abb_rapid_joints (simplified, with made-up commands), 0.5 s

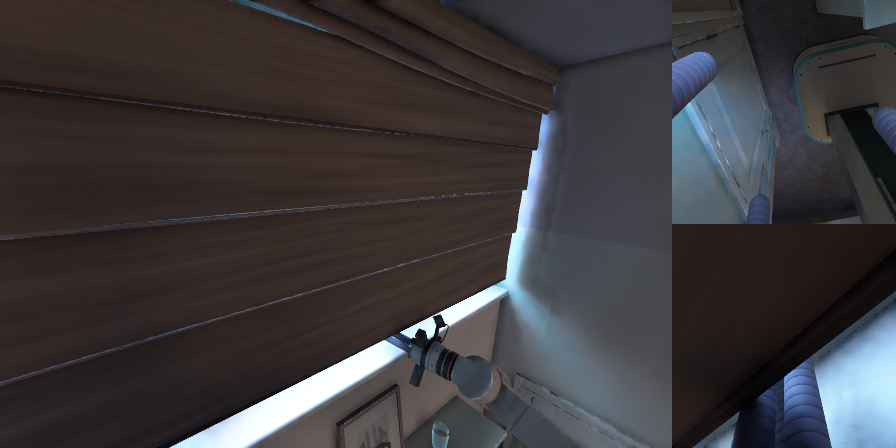R joints 143 127 45 119 99 20 -39, 587 -531 1162, 98 20 1, 20 -98 -7, 8. L joints 170 4 1 144 -2 -31 17, 369 239 1037, -1 0 -100, 0 -100 0, 116. Torso joints 801. Head -34 13. Camera 132 -57 1612, 81 -55 -22, -56 -83 0
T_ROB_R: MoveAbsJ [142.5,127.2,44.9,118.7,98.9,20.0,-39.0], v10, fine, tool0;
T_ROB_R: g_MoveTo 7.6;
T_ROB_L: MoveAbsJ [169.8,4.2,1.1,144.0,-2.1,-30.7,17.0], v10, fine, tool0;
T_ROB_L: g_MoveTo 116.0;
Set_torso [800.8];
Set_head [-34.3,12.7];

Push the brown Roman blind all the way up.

T_ROB_R: MoveAbsJ [142.0,121.3,54.0,120.2,94.8,19.3,-25.4], v300, fine, tool0;
T_ROB_R: g_MoveTo 0.5;
T_ROB_L: MoveAbsJ [169.7,4.3,0.9,144.1,-2.3,-30.3,16.8], v10, fine, tool0;
Set_torso [802.4];
